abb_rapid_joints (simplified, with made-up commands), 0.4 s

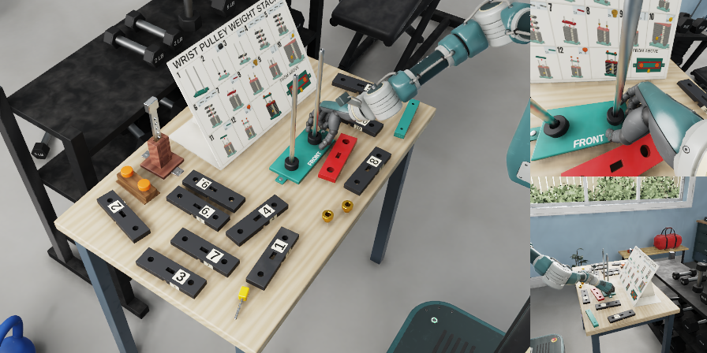R joints 55 43 -96 96 5 -49 132, 574 -104 27, 25 43 -87, 87 -50 0, 36, tips 15 10 124, 15 80 126, 7 43 74, -10 40 64, -21 39 59. Torso joints 729. Base. Camera 54 882 1108, 38 -55 -75, -82 -57 0
MoveAbsJ [54.8,43.4,-95.9,95.6,5.3,-49.4,132.2], v10, fine, tool0;
g_MoveTo 36.3;
Set_thumb [14.9,10.4,124.1];
Set_index [15.1,80.4,125.7];
Set_middle [6.6,43.1,74.0];
Set_ring [-10.0,39.9,64.4];
Set_little [-21.3,38.9,59.1];
Set_torso [728.7];
Set_base [0.0,0.0,0.0];

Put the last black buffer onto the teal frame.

MoveAbsJ [55.0,44.9,-95.7,97.4,5.5,-49.7,131.8], v20, fine, tool0;
g_MoveTo 23.0;
Set_thumb [14.8,13.9,124.8];
Set_index [14.8,79.7,125.7];
Set_middle [6.6,43.1,74.7];
Set_ring [-10.0,40.2,66.2];
Set_little [-21.4,38.9,59.8];
Set_base [0.0,0.1,0.0];
